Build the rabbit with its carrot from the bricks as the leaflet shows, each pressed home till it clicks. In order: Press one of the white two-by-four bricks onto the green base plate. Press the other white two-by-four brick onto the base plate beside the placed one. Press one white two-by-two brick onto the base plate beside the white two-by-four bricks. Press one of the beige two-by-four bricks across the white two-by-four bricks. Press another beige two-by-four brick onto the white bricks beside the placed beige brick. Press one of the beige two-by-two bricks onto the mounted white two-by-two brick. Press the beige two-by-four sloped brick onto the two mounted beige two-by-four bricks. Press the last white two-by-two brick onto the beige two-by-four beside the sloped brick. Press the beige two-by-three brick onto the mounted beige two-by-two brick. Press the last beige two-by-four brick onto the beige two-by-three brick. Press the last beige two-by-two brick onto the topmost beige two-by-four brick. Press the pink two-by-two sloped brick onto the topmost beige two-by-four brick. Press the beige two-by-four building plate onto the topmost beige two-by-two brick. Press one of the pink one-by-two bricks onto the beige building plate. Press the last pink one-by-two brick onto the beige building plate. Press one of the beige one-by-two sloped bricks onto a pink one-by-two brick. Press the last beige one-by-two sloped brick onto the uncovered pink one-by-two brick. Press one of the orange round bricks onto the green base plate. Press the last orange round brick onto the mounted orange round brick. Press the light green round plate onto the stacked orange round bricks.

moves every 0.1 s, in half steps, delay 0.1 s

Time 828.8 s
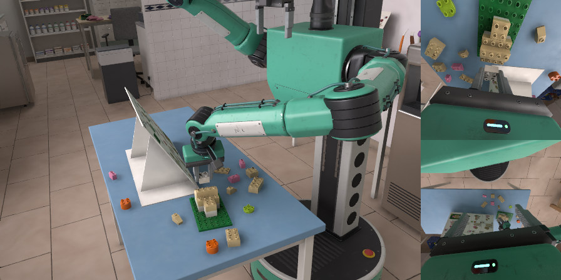C526 R544546523500600500555500417110e474511580 L485642478493595531403500477030e566568413

L502514498
L503510496
L501508496
L500506498
hold
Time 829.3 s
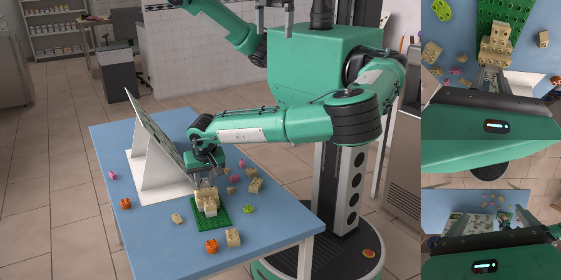C526 R544546523500600500555500417110e474511580 L485645477493595531403500477030e566569413

L502500500
L502498500
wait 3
L499500504
L501504504
L502508502
L502510500498500500500
